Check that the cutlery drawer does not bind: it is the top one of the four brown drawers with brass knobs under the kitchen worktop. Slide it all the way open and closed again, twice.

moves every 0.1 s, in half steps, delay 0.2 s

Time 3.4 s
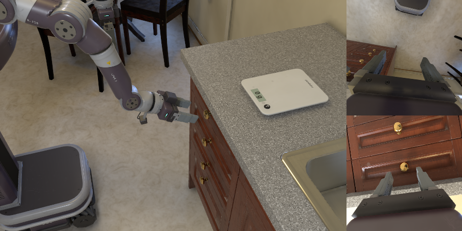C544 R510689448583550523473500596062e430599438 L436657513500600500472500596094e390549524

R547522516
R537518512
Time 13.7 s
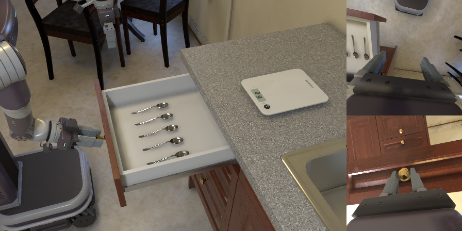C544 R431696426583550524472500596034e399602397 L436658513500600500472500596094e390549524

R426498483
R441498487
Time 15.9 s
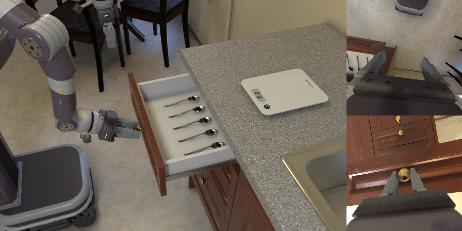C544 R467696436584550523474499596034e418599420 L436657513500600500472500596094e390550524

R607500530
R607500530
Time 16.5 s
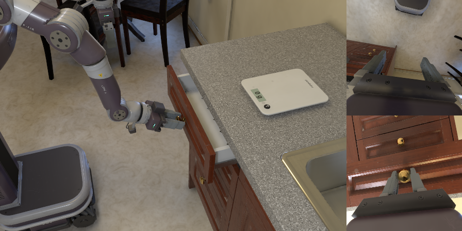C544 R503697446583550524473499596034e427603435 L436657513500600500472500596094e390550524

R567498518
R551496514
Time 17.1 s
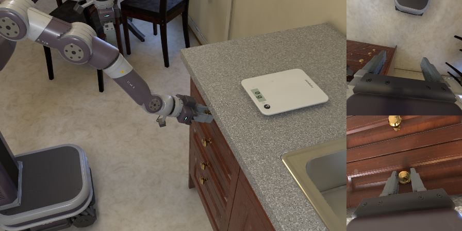C544 R524697452583550524473499596034e429616442 L437658513500600500472500596094e390549524

hold
hold
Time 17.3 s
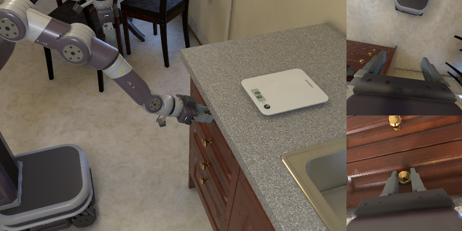C544 R525697452583550524473499596035e429617442 L436657513500600500472500596094e390549524

hold
hold
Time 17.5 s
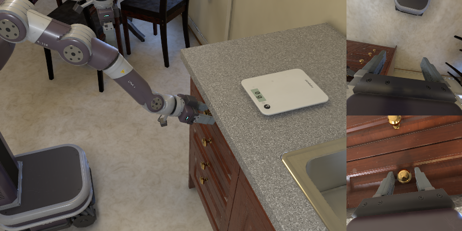C544 R526697453583550524473499596055e429617442 L436658513500600500472500596094e390550524

hold
hold
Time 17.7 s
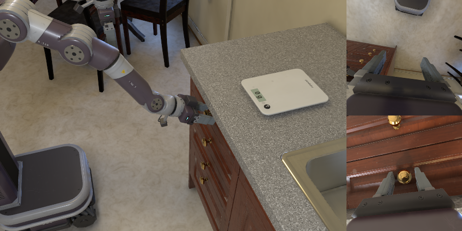C544 R526697452583550524473499596055e429617442 L436658513500600500472500596094e390549524

hold
R482488498499500498515
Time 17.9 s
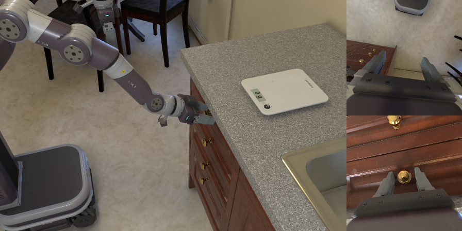C544 R526697452583550524473499596055e429617442 L436657513500600500472500596094e390549524

R461476492499500498530
R439460485
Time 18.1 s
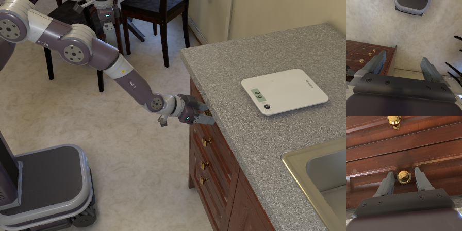C544 R525697452583550524473499596055e429617442 L436658513500600500472500596094e390549524

R423452482500500500509
R417448481
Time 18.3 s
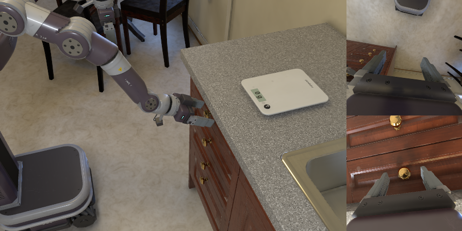C544 R521694451584550523473500596085e430612441 L436658513500600500472500596094e390549524

R421452483
R438462486
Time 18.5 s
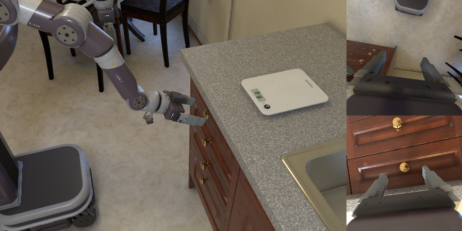C544 R512689449584550523474500596094e429602439 L436657513500600500472500596094e390549524

R457474490
R478486496
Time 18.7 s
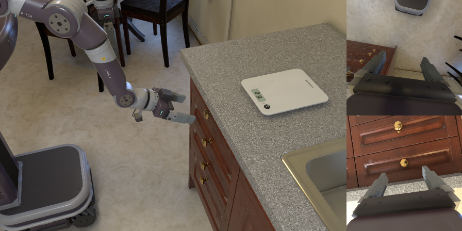C544 R504684447584550523474500596094e428593438 L436657513500600500472500596094e390549524

hold
hold
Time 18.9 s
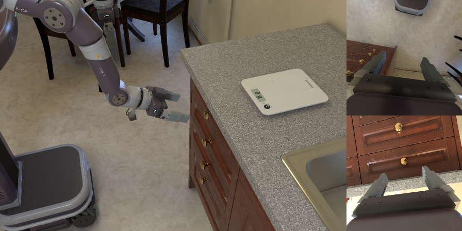C544 R501682446584550523474500596094e427589436 L436657513500600500472500596094e390550524

hold
hold
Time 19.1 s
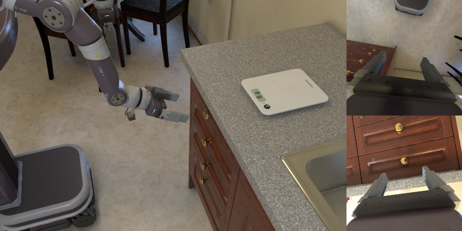C544 R501682446584550523473500596094e427588436 L436658513500600500472500596094e390550524

hold
hold
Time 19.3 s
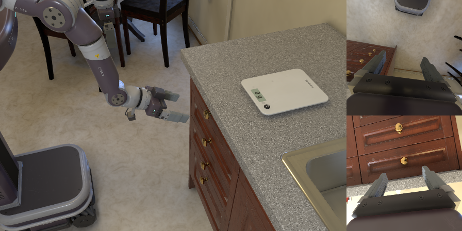C544 R501682446584550523473500596094e427588436 L436658513500600500472500596094e390549524

hold
hold
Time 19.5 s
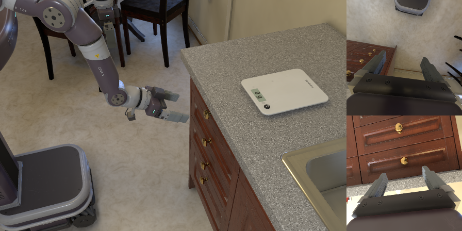C544 R501682445584550523473500596094e427588436 L436657513500600500472500596094e390549524

hold
hold
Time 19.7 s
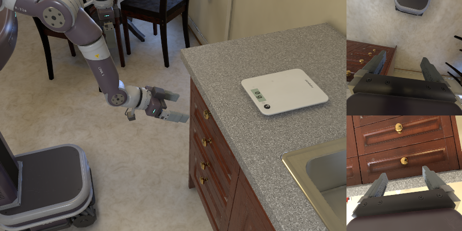C544 R501682445584550523473499596094e427588436 L436657513500600500472500596094e390549524

done
